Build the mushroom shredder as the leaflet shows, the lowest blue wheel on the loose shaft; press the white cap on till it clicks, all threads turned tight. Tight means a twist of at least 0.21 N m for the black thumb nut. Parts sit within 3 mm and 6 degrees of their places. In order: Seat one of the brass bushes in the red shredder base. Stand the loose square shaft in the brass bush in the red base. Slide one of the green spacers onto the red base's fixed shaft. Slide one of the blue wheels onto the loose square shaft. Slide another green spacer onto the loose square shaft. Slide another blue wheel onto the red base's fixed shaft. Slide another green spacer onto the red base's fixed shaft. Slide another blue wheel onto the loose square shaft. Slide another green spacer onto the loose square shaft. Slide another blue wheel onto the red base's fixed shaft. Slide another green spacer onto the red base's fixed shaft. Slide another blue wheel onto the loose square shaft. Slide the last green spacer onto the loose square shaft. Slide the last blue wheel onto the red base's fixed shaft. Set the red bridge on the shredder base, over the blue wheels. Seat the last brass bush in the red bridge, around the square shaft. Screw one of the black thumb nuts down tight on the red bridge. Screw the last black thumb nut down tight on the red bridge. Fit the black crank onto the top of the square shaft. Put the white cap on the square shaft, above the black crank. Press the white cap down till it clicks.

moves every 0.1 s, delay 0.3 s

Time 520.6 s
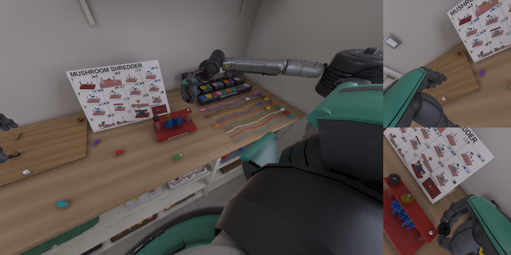C548 R500590372500600500427500568019t515529624i524564626m506563626r489543556l478542551e590531316 L391560293500600500560501420096t515512623i521394624m504394625r487393622l472396602e388563206 E463546

hold
R503498503
R502496505500500501500
R500501503
R499508501
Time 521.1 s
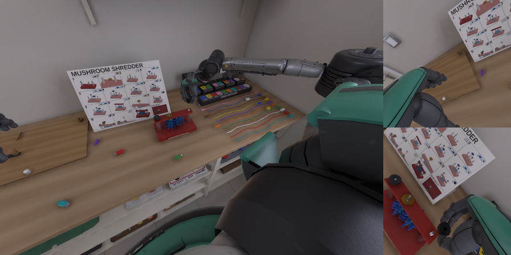C548 R500590373501600500427501568019t515529624i524564626m506563626r489543556l478542551e591531316 L391561293500600501560501420096t515512623i521394624m504394625r487393622l472396602e389563206 E463546

R500508500
Rt503521493i498486495m500490495
hold
hold
Rt502522493i498488497
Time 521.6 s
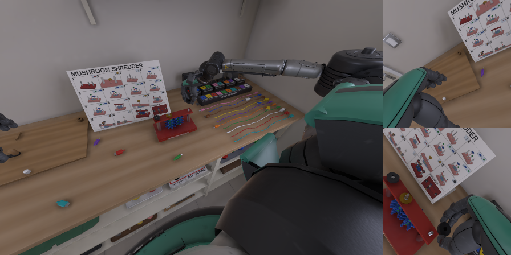C548 R500592374500600500427500568019t515529624i524564626m506563626r489543556l478542551e591531317 L391561293500600501560501420096t515512623i521394624m504394625r487393622l472396602e390563206 E463546

R499500497
R498502496
R499503496
R499504497
R500505499
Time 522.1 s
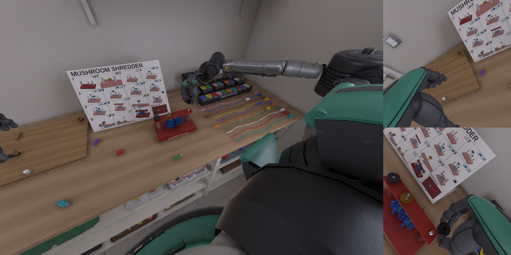C548 R500592373500600500427500569019t515529624i524564626m506563625r489543556l478542551e591531317 L391561293500600501560501420096t515512623i521394624m504394625r487393622l472396602e390563206 E463546

R500505500
R500505500
R500505500501500500500
R500505500
R500505500
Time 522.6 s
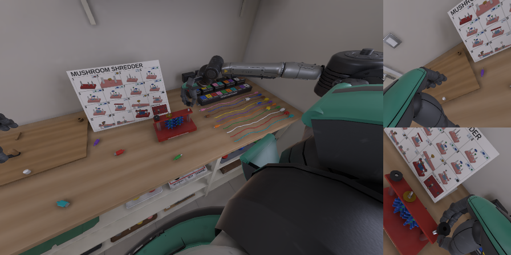C548 R500595372500600500427500568019t515529624i524564626m506563625r489543556l478542551e591531317 L391561293500600501560501420096t515512623i521394624m504394625r487393622l472396602e390563206 E463546

R500506500
R500506500
R500505500
R500505500
R500505500
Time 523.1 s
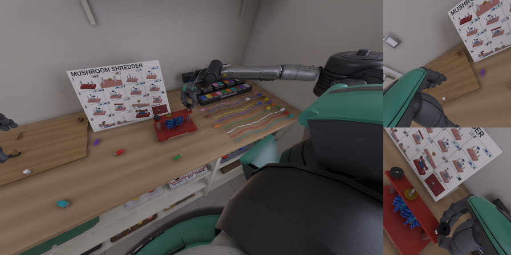C548 R500598373500600500427500568019t515529624i524564626m506563625r489543556l478542551e591532317 L391561293500600501560501420096t515512623i521394624m504394625r487393622l472396602e390563206 E463546

R500505500
R500505500
R500506500
R500505500
R500505499
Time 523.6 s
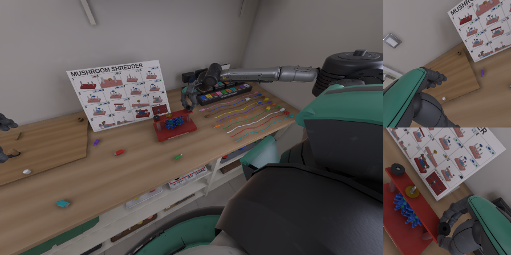C548 R500601373500600500427500568019t515529624i524564626m506563625r489543556l478542551e590532317 L391561293500600501560501420096t515512623i521394624m504394625r487393622l472396602e390563206 E463546

R500499500
R500499500
R500500500
hold
hold
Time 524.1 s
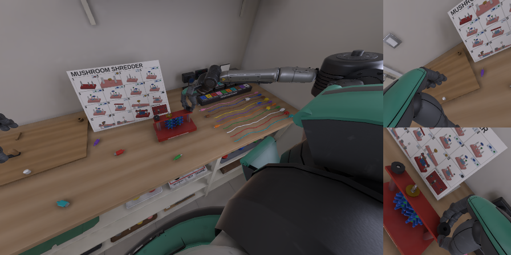C548 R500602373500600500427499568019t515529624i524564626m506563625r489543556l478542551e590532318 L391561293500600501560501420096t515512623i521394624m504394625r487393622l472396602e390563206 E463546

R500500500500508500500t502520493i498489496
R500500500500517499500t502518494i498490496m499492497
R500500500500529499500t502516495i498492497m499493497
R500500500500540500500t502514496m500494498
R500500500500546500500t502513496i499493498
R499500500500548500500t502513497
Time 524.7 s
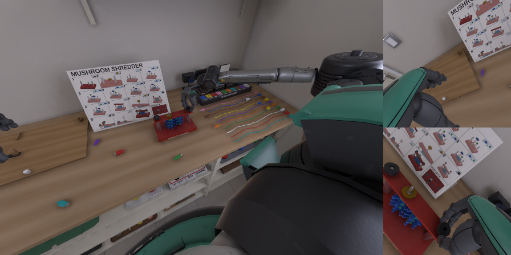C548 R500602373500600500436500577019t514529624i524563626m506563625r489543556l478542551e589532318 L391561293500600501560501420096t515512623i521394624m504394625r487393622l472396602e390563206 E463546

R499500500500549500500t502512497e462493521
R499500500500550500500i498494498
R499500499500550500500m499495498
R499500499499549500500
R499500499499549500500t503512497
